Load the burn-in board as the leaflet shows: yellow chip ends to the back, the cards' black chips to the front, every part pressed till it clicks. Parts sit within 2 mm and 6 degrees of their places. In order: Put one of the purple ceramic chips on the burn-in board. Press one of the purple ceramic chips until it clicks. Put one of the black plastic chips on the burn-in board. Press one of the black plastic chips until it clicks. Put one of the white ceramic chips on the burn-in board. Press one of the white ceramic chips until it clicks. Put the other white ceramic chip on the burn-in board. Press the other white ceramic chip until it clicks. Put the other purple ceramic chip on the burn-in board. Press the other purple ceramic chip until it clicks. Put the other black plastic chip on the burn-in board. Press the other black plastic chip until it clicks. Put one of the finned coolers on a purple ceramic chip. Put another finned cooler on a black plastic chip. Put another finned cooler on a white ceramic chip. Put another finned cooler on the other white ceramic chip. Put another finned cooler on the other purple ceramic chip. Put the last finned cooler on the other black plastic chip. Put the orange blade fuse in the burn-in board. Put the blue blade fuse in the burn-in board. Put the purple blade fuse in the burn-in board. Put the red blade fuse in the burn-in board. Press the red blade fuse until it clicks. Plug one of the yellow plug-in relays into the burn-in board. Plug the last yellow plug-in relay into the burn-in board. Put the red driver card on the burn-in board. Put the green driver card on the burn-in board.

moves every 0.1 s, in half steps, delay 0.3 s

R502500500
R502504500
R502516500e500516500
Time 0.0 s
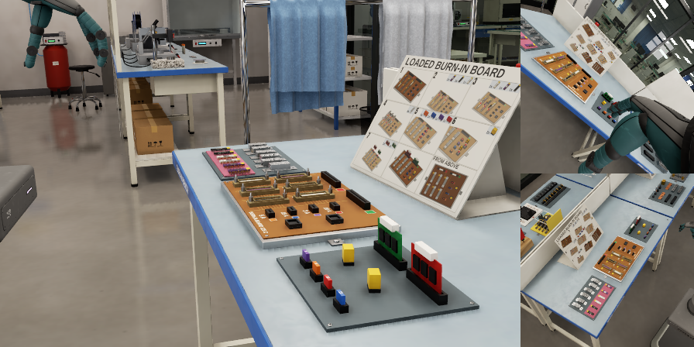C516 R430518467500600500599500512080t513490603i518589604m503590605e354477520

R502532500e500534500
R500552500e500550500
R500566500e500556500
R500566500e500556500
R502562500e500556500
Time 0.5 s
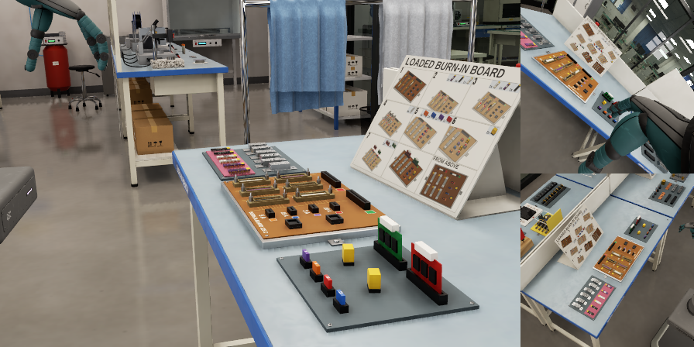C516 R430520467500600500599500512080t513490603i518589604m503590605e354479520

R502558500e500556500
R502556500e500556500
R502556500e500556500
R502554500e500556500
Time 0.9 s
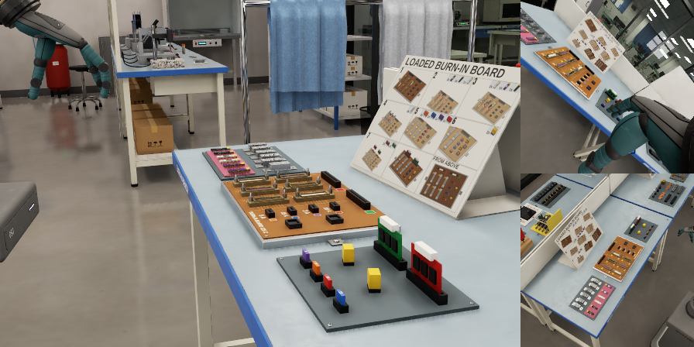C516 R430530467500600500599500512080t513490603i518589604m503590605e354488520

R500552500e500556500
R500542500e500556500
R500528500e500542500
hold
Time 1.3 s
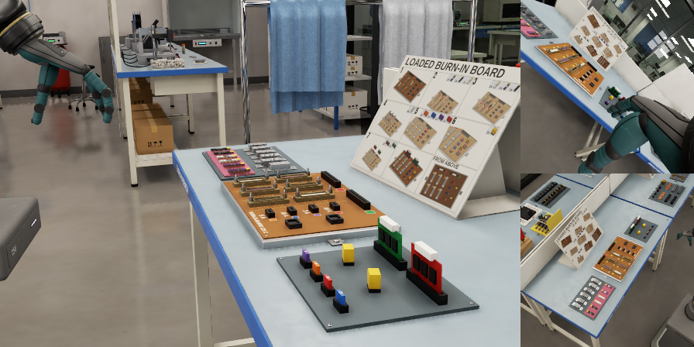C516 R430539467500600500599500512080t513490603i518589604m503590605e354497520

R502504500
hold
hold
B502500501
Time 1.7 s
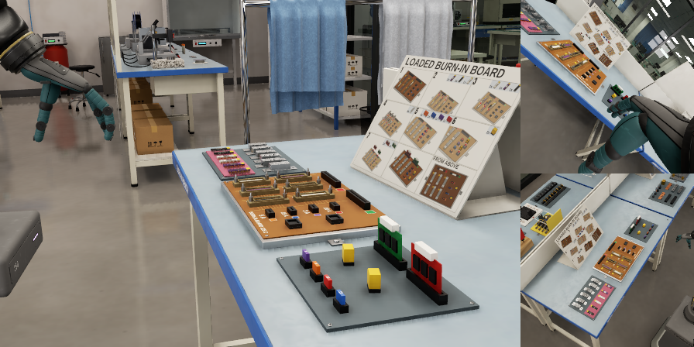C516 R430544467500600500599500512080t513490603i518589604m503590605e354504520

B510501503
B523501507
B537502512
B549503516
B559504519
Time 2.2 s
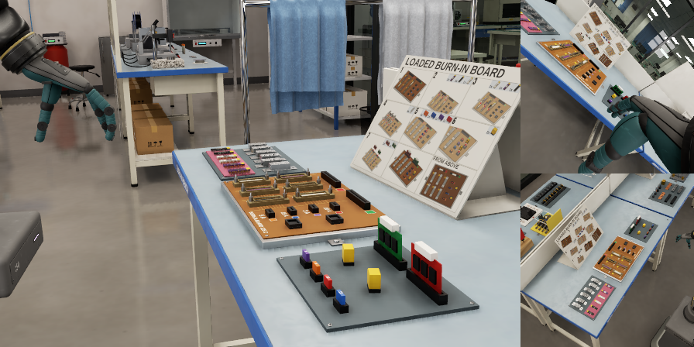C516 R431544467500600500599500512080t513490603i518589604m503590605e355504520

B565505520
B568505521
B568505521
B564504521
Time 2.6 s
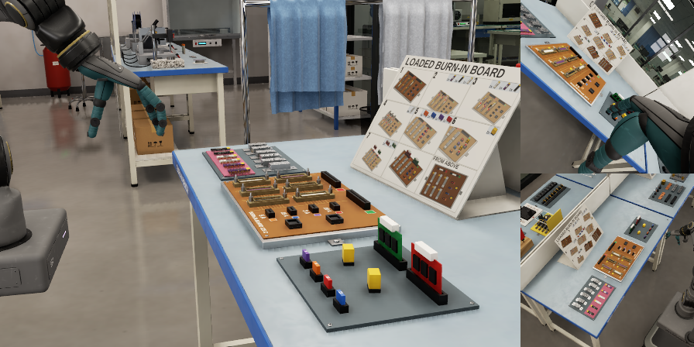C516 R451544475500600500599500516080t513490603i518589604m503590605e373504524

B557504518
B547503515
B534502511
B520501507
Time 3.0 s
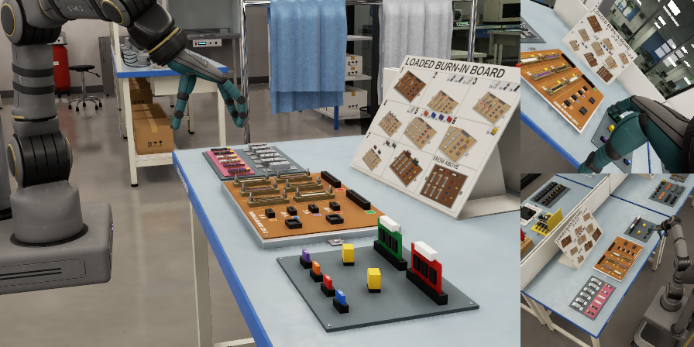C516 R481545487500600500598500522080t513490603i518589604m503590605e399504532

hold
hold
hold
hold
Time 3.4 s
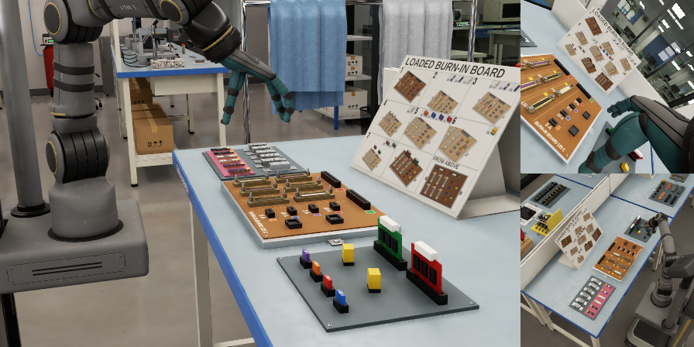C516 R497545495500600500597500525080t513490603i518589604m503590605e413504537

hold
R498492524500492500500t500505501i500495501m500495500
R495484552500484500500t500510501i500490501m500489500
R490480592500472500500t500511501i500488501m500488500
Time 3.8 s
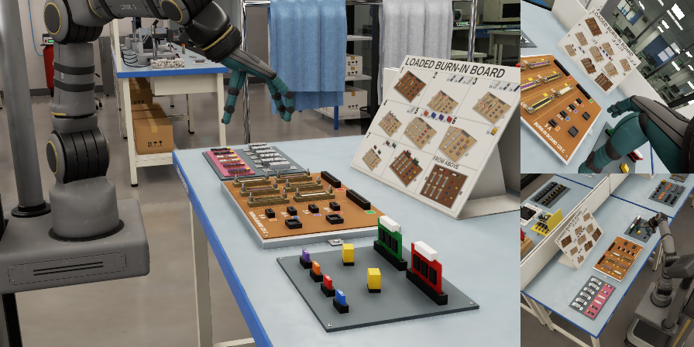C516 R496545495500600500597500525080t513490603i518589604m503590605e414504537

R486484620500462500500t500513500i500488500m500488500
R484490638500456500500t500511500i500489500m500488500
R482496646500452502500t500511500i500489500m500488500
R482498648500452502500t500513500i500489500m500488500
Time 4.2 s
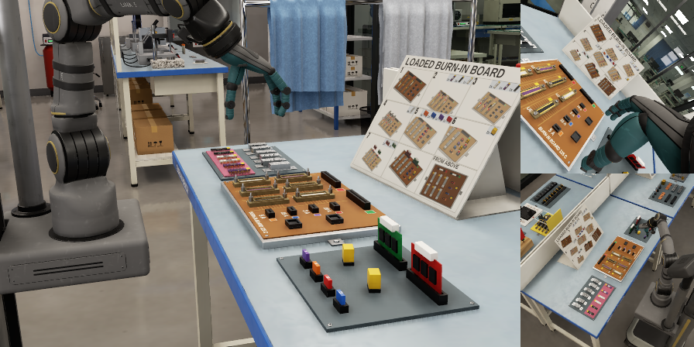C516 R496543501500600500595500532069t513498605i518579606m503580605e412504540

R482500650502452502500t500512500i500488500m500488500
R482500650502452500500t500510500i500494500m500495500
R482500650502450500500t500503500i500494500m500495500
R482500650502450500500t500503500m500496500e480504522
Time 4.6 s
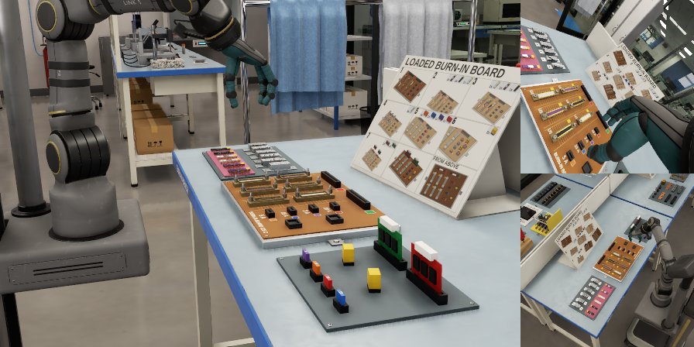C516 R493542524500600499584500554041t513512605i518566606m503566605e406504548

R482500650500450502500t500504499i500495499m500497499e486504518
R482500650500452502500t501518495i500487496m500493498
R482500650500452500500t500503499i500498499m500499499
R482500650502452500500t500497501i500503501m500500501
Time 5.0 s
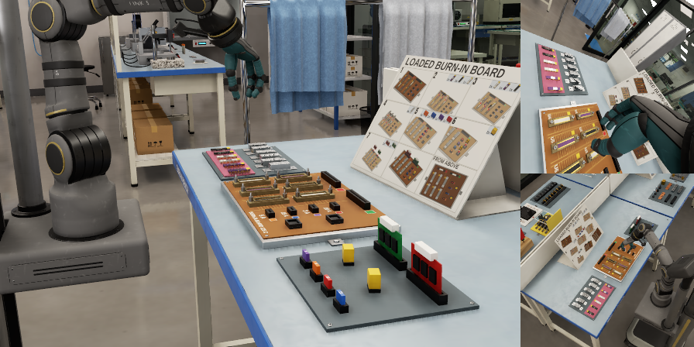C516 R490542548500600500567500575025t513520605i518557606m503558605e401504552

R482502648502452500500i500507502
R482518644502452502500m500501501
R484538636502452500500
R486572620502450500500
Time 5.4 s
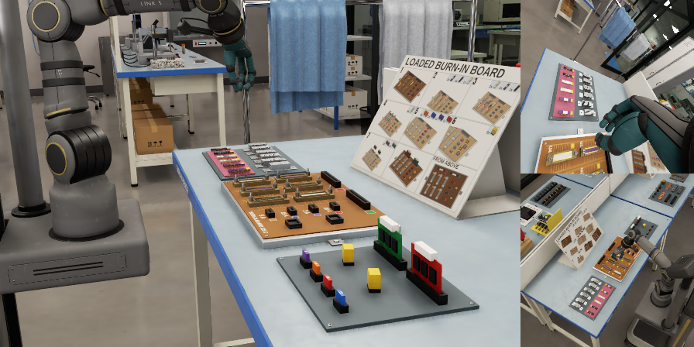C516 R487542571500600499545501589014t513527603i518552604m503555604e401505553

R490598602502450500500
R491622578502452500500
R493634560502452500500
R495640542502454500500
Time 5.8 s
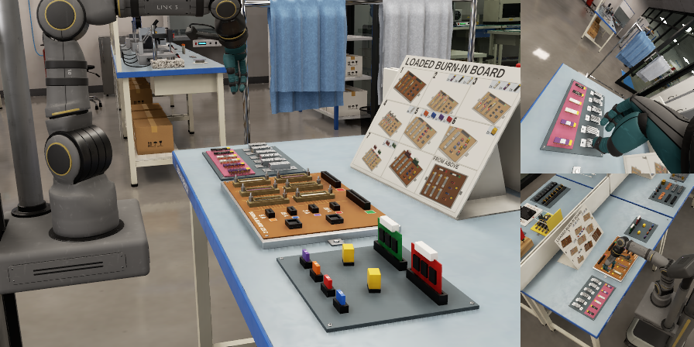C516 R484546594500600499520501598021t513522605i518556605m503556605e406504550

R496638530502456500500e601522466
R498618518500464500500
R500592508500474498500
R500556502
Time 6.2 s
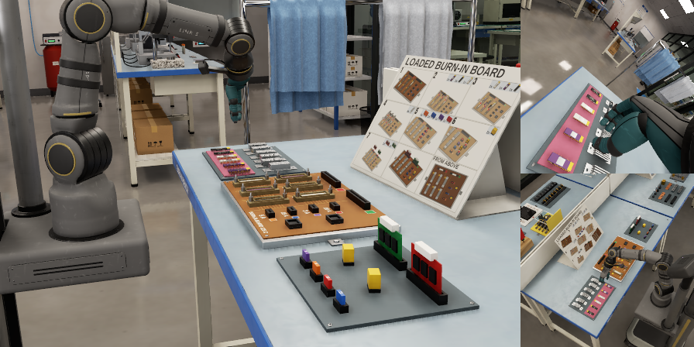C516 R482566605499600500493500600021t513522605i518556605m503556605e419505545

R500528500
hold
hold
hold
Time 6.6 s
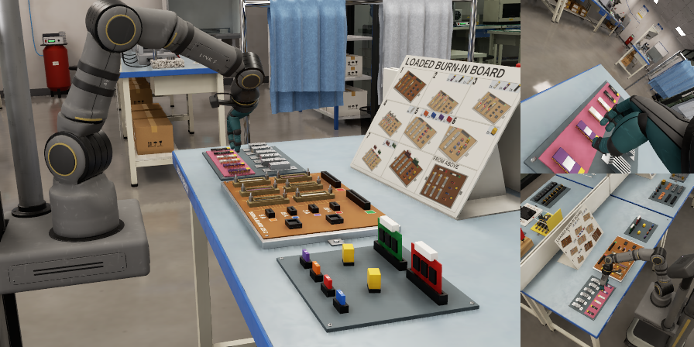C516 R482583607500600500476500597021t513522605i518556605m503556605e431508542

hold
hold
R502498498
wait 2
R498510502
R494522506
R492534510
R490536512
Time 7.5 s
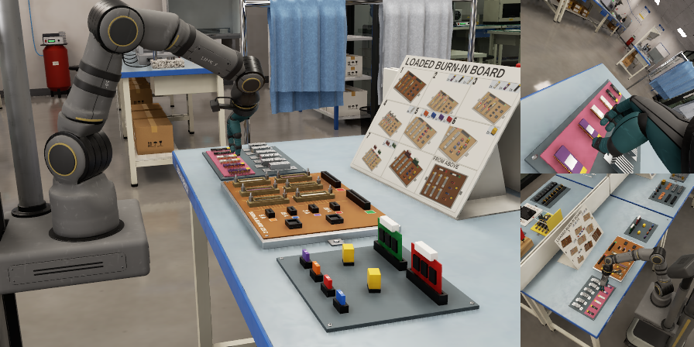C516 R482584607500600500476500597021t513522605i518556605m503556605e432508542

R494536508
R496532504
hold
R500512500
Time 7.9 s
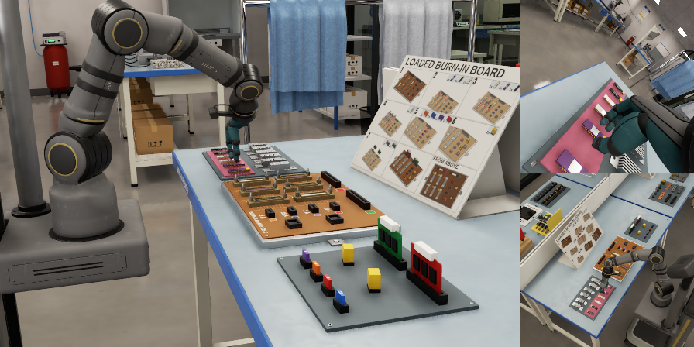C516 R481589609500600500476500597021t513522605i518556605m503556605e433509541

hold
Rt500504500i500497500m500497500
Rt500506500i500495500m500495500
Ri500495500m500495500
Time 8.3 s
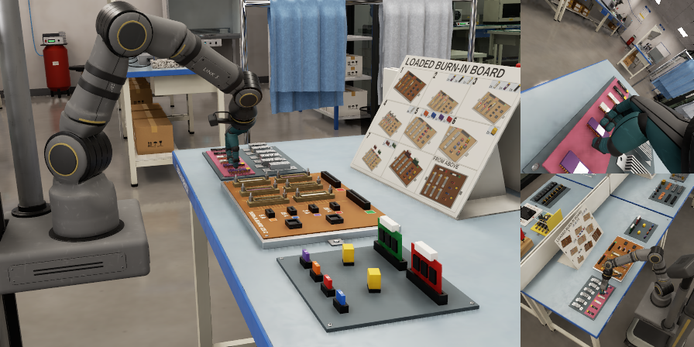C516 R480592609500600500476500597021t513522605i518556605m503556605e435510541

Rt500505500i500495500m500494500
Rt500502499i500499499m500499499
Rt501508497i500496498m500498498
Rt501514495i499492497m500497498
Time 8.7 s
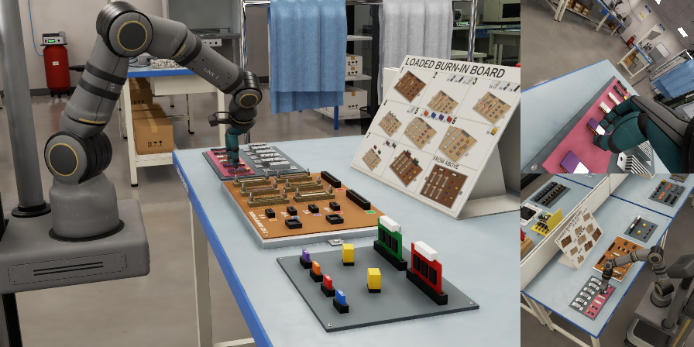C516 R481593609500600500476500597013t513526605i518552606m503552606e436510541

Rt501517494i499490497m500495498
R500494498m500494498
R504474494
R512450486
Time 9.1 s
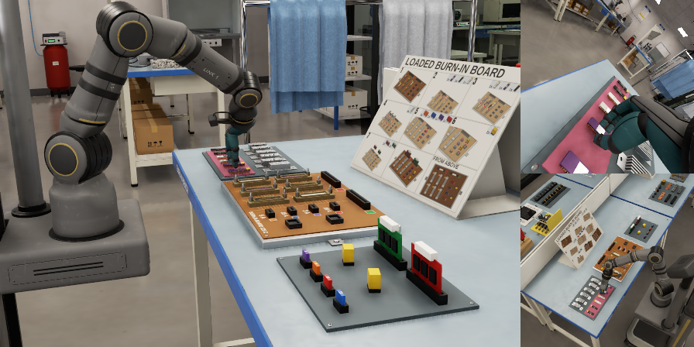C516 R481593609500600500476500597011t513528604i518551605m503552605e435510541

R535434461
R557434435
R580452409
R592472394
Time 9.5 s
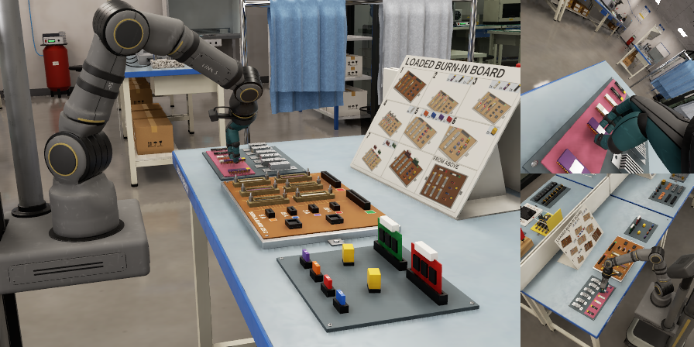C516 R481588608500600500476500597010t513528604i517551605m503551605e434509541

R600490386
R602498384
R600504386
R594508392500500500500
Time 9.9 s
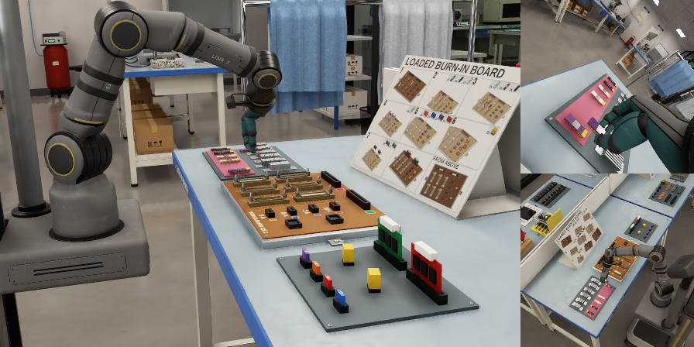C516 R493581595500600500476500597010t513528604i517551605m503551605e435510538

R579518413
R557524435
R531522463
hold
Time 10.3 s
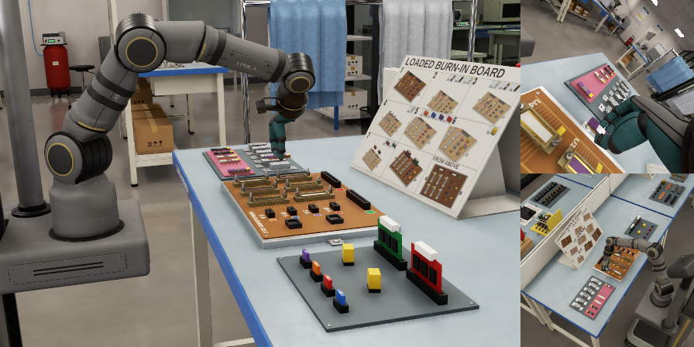C516 R509581577500600500476500597010t513528604i517551605m503551605e444516532

hold
hold
hold
hold
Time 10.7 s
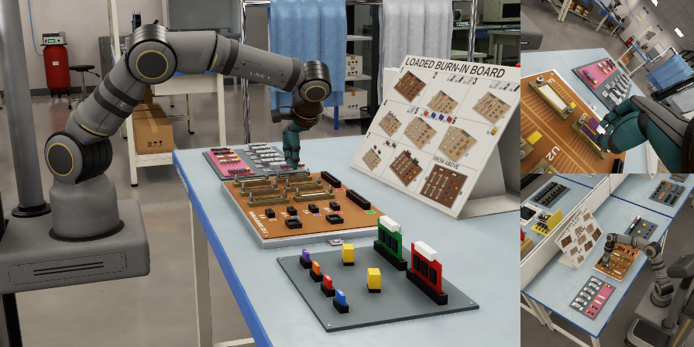C516 R515584571500600500475500597010t513528604i517551605m503551605e450521530

hold
R500498502
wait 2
R502510500502496502500
R502522498504494504500
R502528498504494506500
R502524498
